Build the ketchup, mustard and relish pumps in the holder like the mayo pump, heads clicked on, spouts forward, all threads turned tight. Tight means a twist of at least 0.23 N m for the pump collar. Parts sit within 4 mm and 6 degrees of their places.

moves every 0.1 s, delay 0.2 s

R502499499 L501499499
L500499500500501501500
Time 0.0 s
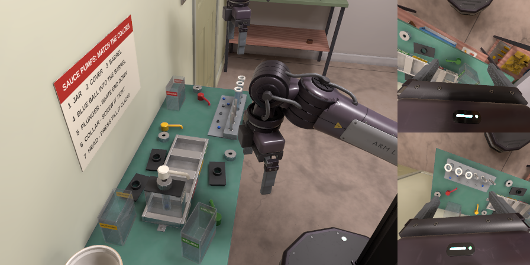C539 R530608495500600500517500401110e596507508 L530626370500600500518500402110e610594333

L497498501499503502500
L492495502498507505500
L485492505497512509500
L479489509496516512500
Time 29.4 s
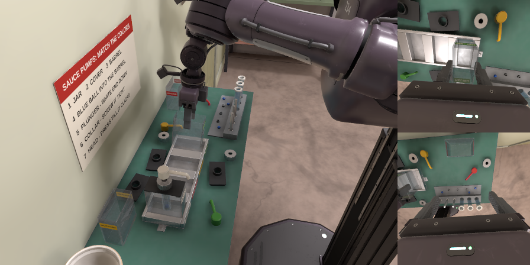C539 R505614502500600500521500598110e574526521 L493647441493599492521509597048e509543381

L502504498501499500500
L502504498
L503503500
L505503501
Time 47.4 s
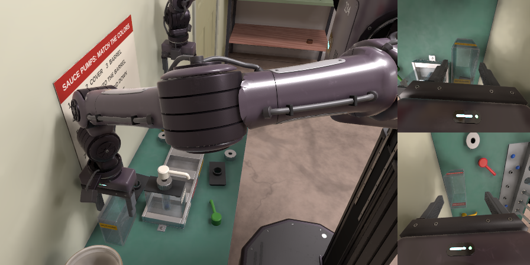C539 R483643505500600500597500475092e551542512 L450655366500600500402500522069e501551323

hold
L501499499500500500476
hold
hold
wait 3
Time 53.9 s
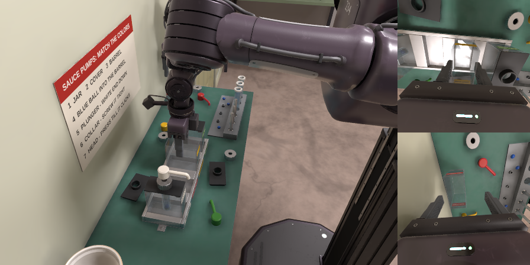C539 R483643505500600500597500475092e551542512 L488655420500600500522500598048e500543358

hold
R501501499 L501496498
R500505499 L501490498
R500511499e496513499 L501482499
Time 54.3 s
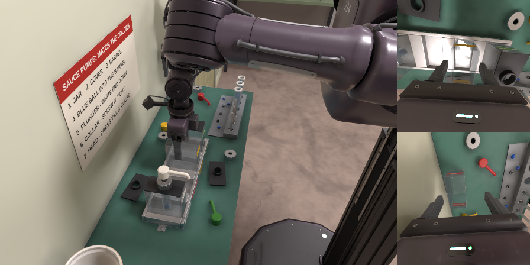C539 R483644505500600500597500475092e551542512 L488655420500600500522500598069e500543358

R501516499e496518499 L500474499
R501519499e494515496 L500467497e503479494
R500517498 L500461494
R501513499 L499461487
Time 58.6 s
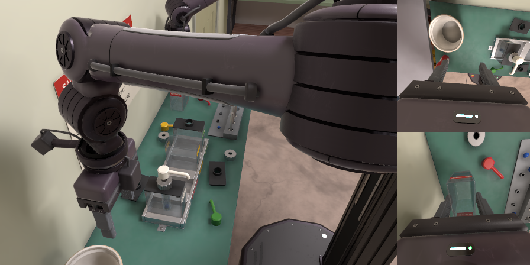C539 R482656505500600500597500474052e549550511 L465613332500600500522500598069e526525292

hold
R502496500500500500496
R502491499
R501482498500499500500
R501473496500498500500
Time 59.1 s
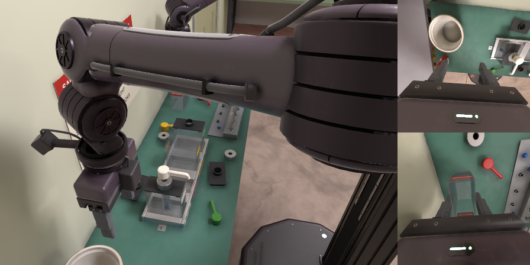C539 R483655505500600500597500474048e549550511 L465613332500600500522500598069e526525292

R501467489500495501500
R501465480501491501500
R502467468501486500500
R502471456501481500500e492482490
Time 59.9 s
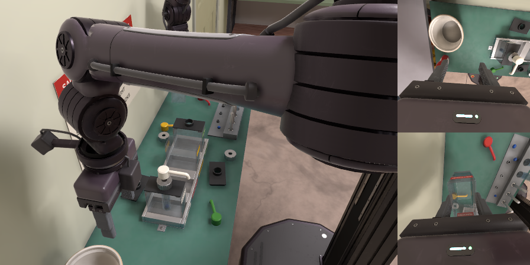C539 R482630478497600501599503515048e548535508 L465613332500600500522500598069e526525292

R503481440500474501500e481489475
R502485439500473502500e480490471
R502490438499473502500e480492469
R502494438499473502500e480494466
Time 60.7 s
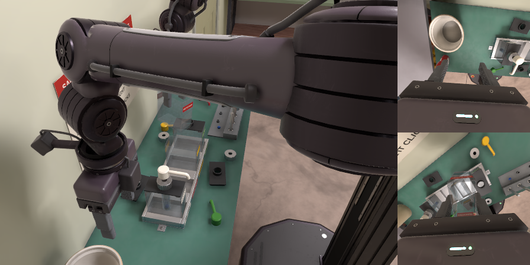C539 R483620424493600497555507583048e532527482 L465613332500600500522500598069e526525292

R503515460499482501500
R502525469498487501500
R501532479499491501500e491517479
R501535487499494501500e493517483
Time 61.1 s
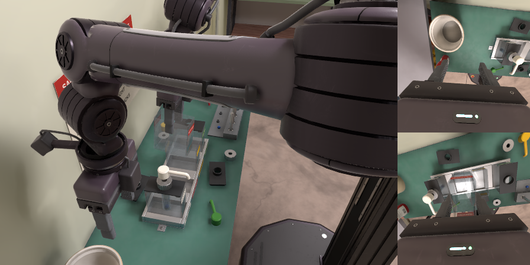C539 R483627405493600493530509595048e527531469 L465613332500600500522500598069e526525292

R502533493499496501500
R502528496500498500500
R502520498500499500500
R501513499500499501500
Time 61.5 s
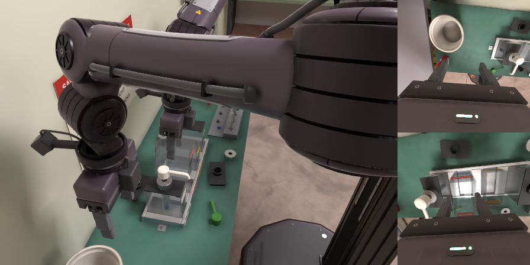C539 R483641401493599492523509597048e525537464 L465613332500600500522500598069e526525292

R501507500
hold
hold
hold
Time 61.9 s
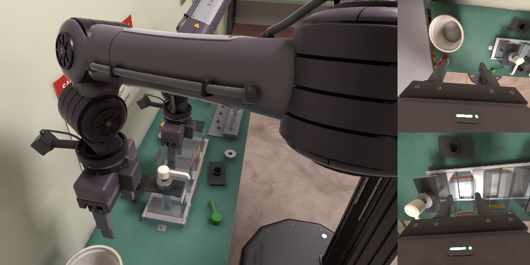C539 R483646400492599492522509597048e524541462 L465613332500600500522500598069e526525292

hold
hold
R501498502
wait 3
R501502501
R501504501
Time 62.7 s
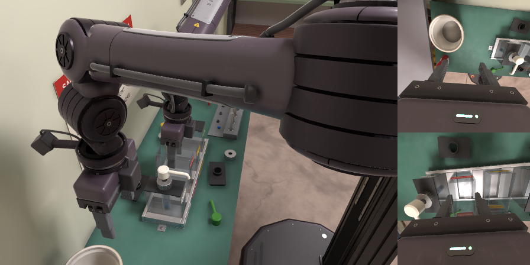C539 R483646400492599492522509597048e524541462 L465613332500600500522500598069e526525292

R501505501
R501504501
R501504500499500500500
R501504500
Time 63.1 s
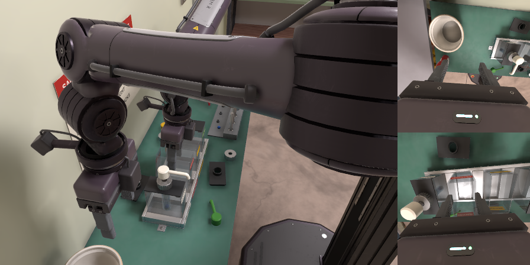C539 R483648400492599492522509597048e523543462 L465613332500600500522500598069e526525292

R503502502
R505500503
R505498503
R504498503
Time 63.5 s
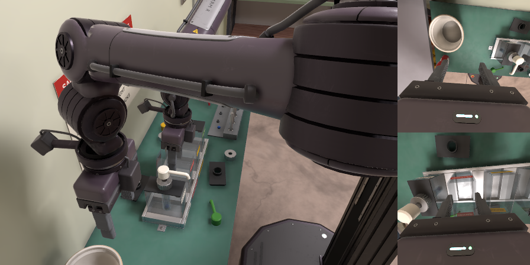C539 R484650401492599492522510597048e523544462 L465613332500600500522500598069e526525292

R503500502502500499500
R501501500503500497500
R500501499504500497500
R500501499504500497500
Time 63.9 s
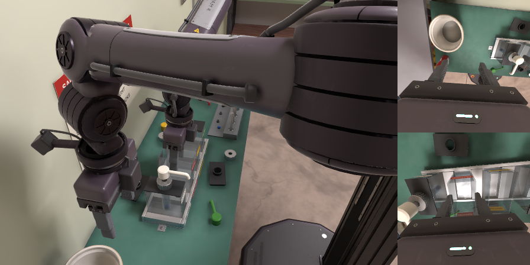C539 R484650401494600493523508597048e523544461 L465613332500600500522500598069e526525292

R500502499504500497500
R500503499503500497500
R500504499502500498500
R499505499
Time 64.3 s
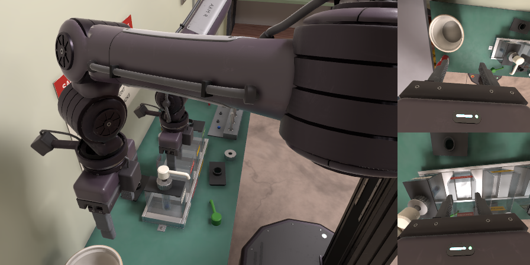C539 R483651400499600499523501597048e523545454 L465613332500600500522500598069e526525292

R500506499
R501506500
R501505501
R501502501
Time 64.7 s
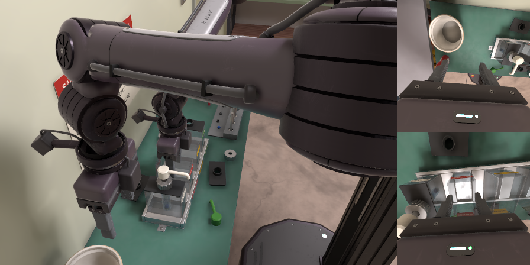C539 R483654399500600500523500597048e523547452 L465613332500600500522500598069e526525292

R501501501
hold
hold
R501501501500500500521 L501499501500500500473
hold
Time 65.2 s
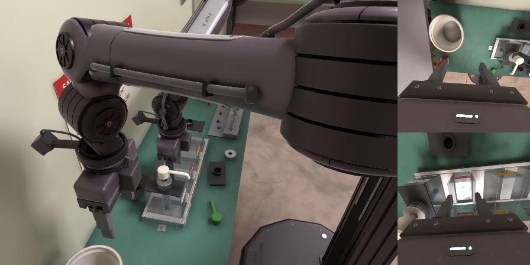C539 R483655400500600500523500597048e523548452 L465613332500600500522500598069e526525292

hold
hold
hold
hold
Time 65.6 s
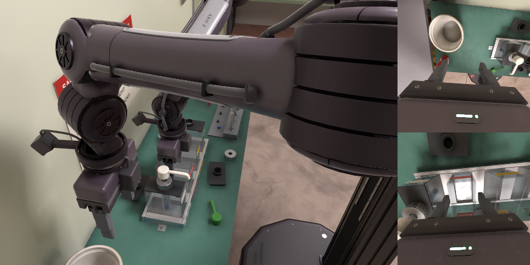C539 R483655400500600500523500597069e523548451 L465613332500600500522500598060e526525292

hold
hold
R501496500
R501490501
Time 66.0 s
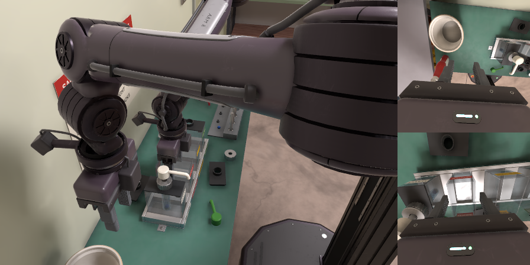C539 R483655400500600500523500597069e523548451 L465613332500600500522500598042e526525292

R502481501
R502472501
R503465503 L504500503
R505462506 L507501508500502500500
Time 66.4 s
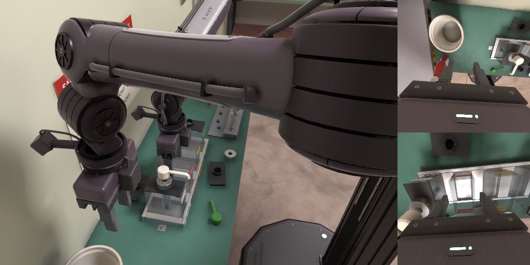C539 R483648399500600500523500597069e523543453 L465613332500600500522500598042e526525292

R508466513500501500500 L510503516500504500500
R512475521500502500500e505482522 L515505524500505500500
R518485530500506501500e507486531 L520507532500506500500
R523494540500511501500e509492541 L524509539500508500500
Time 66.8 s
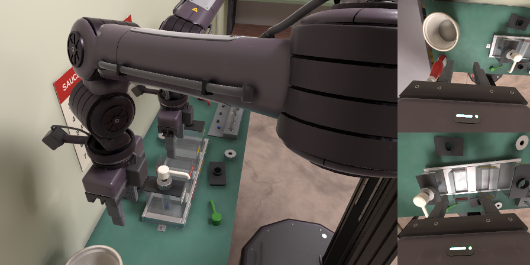C539 R485634403500600500524500597069e524536459 L468614337500600500526500597042e525525293

R527499548501518502500 L526510544500509500500
R531501554502525502500 L527511546500510500500
R532502556502530503500 L528511546500510500500e482497525
R532502556502533503500 L529511546500510500500e481496528
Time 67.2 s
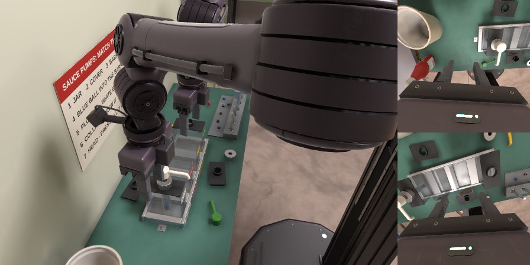C539 R497632425497600502549500587069e531532483 L480619357500600500539500592042e519524299

R531502555503535503500 L529512545500510500500e480499531
R531502554504535502500 L528514545501510500500e480501535
R531503555504535501500 L526517544501509500500
R532503556504535501500e535504534 L525522542500509500500
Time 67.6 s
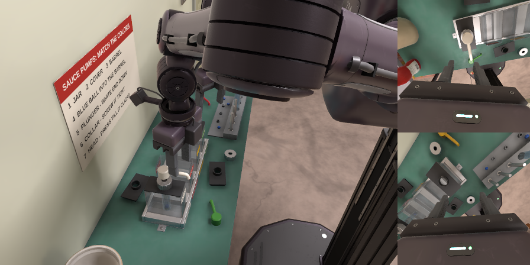C539 R509633446494600507582501557069e540533499 L491624374500600499551501586042e513523309

R533503554504531501500e538503531 L524529539500509500500
R531502551504526500500 L522533536501508500500
R528503546503520500500 L520535533501507500500
R524504539502513500500 L520537531500507500500
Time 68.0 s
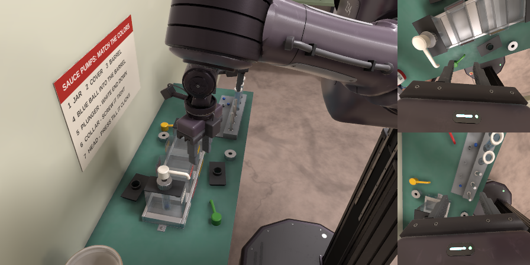C539 R523635470498599514599501511069e557535515 L501636392500600499563501578042e505527327

R520507531502508500500 L518536528500506500500
R514509524501504500500 L515533524501505501500
R510509516501502499500 L512529518501505501500
R507508509 L509524513e500516522
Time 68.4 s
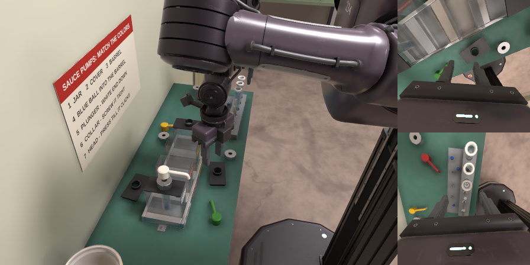C539 R533638487501599517600501492069e575539524 L510652406500600499570501571042e500538345

R504505504 L505519508500502500500
L504513504
L503507501
L501502500
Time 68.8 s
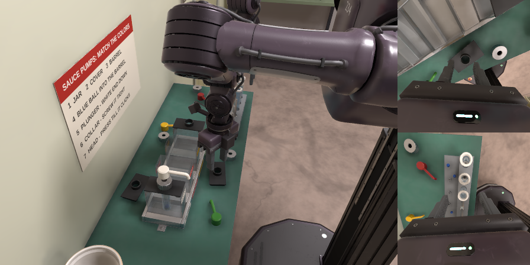C539 R535641491502599517600500491069e580542526 L513662412500600499573501568042e500545355

hold
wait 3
L500499498
R500499497 L500500497
hold
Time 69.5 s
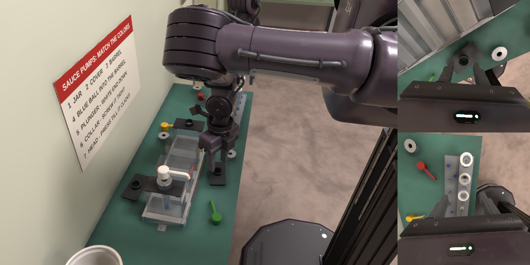C539 R535641491502598517600500491069e580542526 L513663412500600499573501568042e500547356

hold
hold
L501503500
L501507500501500500500
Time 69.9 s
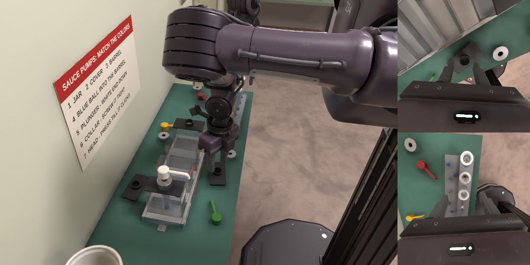C539 R535641490502598517600500491069e579542526 L513663412500600499573501568042e500547356

L501511500
L501513500
L501511499
L501507499e500509499
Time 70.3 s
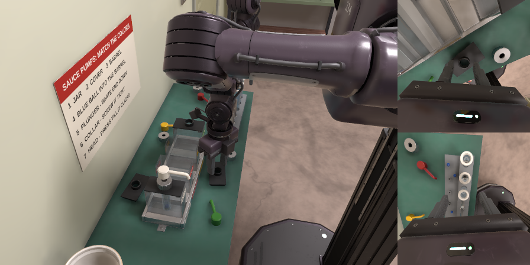C539 R535641490502598517600500491069e579542526 L513667412500600500573500568042e500549356

L501503499e500508499
hold
hold
L500499499500500500460
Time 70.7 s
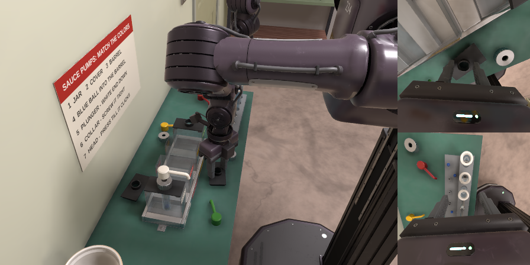C539 R535641490502598517600500491069e579542526 L513670412500600500573500568042e500553356

L500499499500500500460
L501500499500500500460
L501500499500500500461
hold
hold
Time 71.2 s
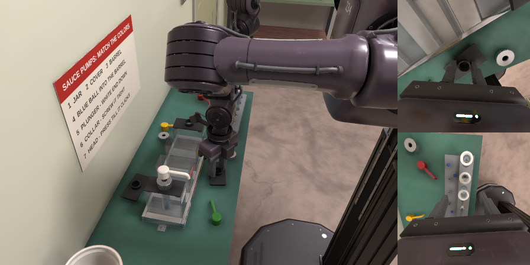C539 R535641490502598517600500491069e579542526 L513670412500600500573500568027e500553356

L501498499
L501493499
L501486500500499500500
L501476500500497500500
L501468499500494500500
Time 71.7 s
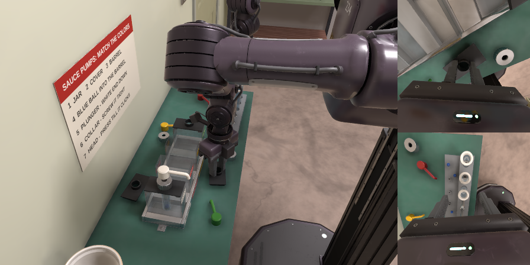C539 R535641490502598517600500491069e579542526 L513669412500600500573500568026e499552356

L501460500500490500500
L501456500500486500500
L499459500500483500500
L497466500500481500500
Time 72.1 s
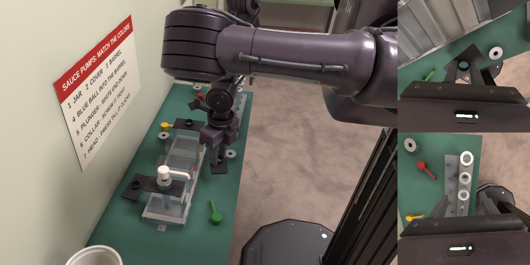C539 R535641490502598517600500491069e579542526 L514656412500600500567500575026e499545352

L495476502500477500500e501490495
L491483503500473500500e501495499
L485489504500469500500e500501500
L480493505500466500500
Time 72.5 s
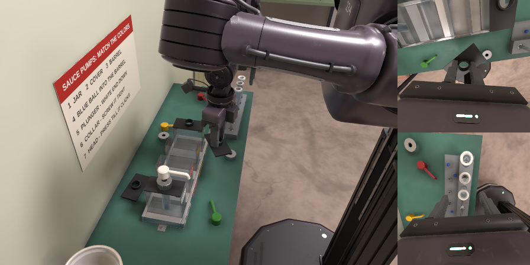C539 R535641490502598517600500491069e579542526 L512641413500600500541500591026e500538348

L476497506500466500500
L474499505500468500500
L474500506500472501500e500502507
L475502505500477501500e501497510
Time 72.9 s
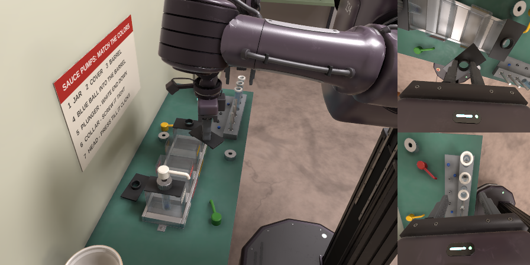C539 R535641490502598517600500491069e579542526 L502637416500600500487500599026e499541348

L478505505501481501500e501499510
L482507504501485501500
L487507502500490500500
L492505500500494500500
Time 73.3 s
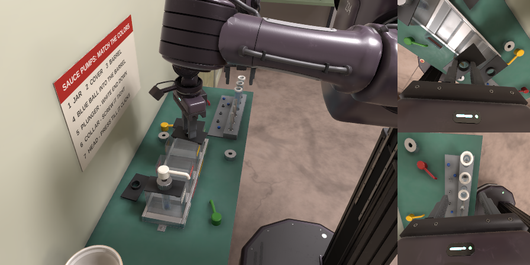C539 R535641490502598517600500491069e579542526 L492639419500600500457500590026e500540351

L497503500500497500500
hold
L501499499
hold
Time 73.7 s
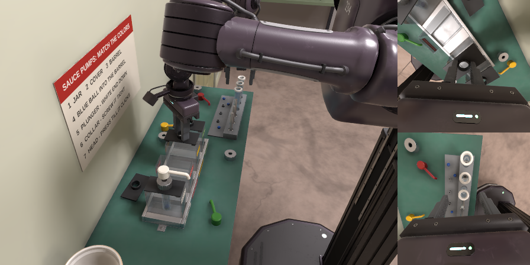C539 R535641490502598517600500491069e579542526 L488641420500600500447500585026e500542353

hold
L501504499501499500500
L501508499
L501508499
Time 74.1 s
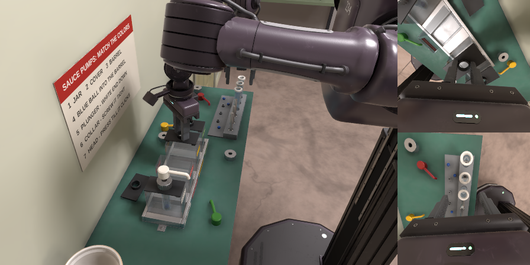C539 R535641490502598517600500491069e580542526 L488642420500600500447500585026e500542353

L501507499
L501506499
L501505499
L501503499
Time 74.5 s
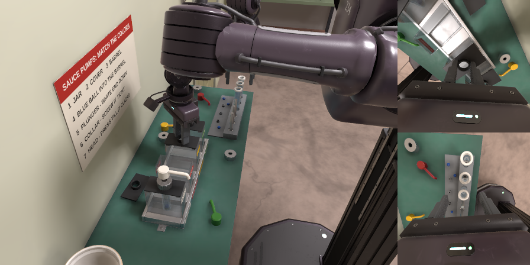C539 R535641490502598517600500491069e579542526 L488646420500600500446500584026e499545353

hold
hold
L501500499500500500516
hold
hold
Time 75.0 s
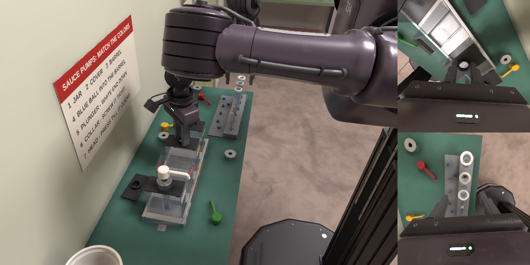C539 R535641490502598517600500491069e579542526 L488646420500600500446500584026e499545354

hold
hold
hold
hold
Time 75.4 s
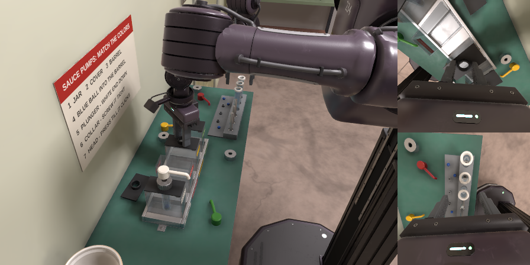C539 R535641490502598517600500491069e579542526 L488647420500600500446500584042e499545354

hold
L501496499
L500491498
L500484498501498500500
L499476498501496500500
L498474497500493500500
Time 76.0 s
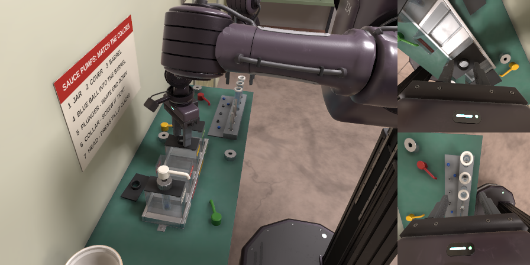C539 R535641490502598517600500491069e579542526 L488644420500600500446500584042e499544352

L496477495500489499500
L493484494501484499500e501493495
Re499498499 L490490492501479499500e500493494
L488494490502474499500e500496492
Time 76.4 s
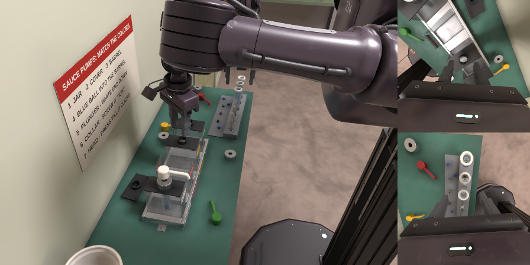C539 R535641490502598517600500491069e580542526 L486634419501600501435500576042e500539349

L486498490502470499500e499502490
L485502489502468499500e499507489
L484505489503467499500
L484506488503466499500
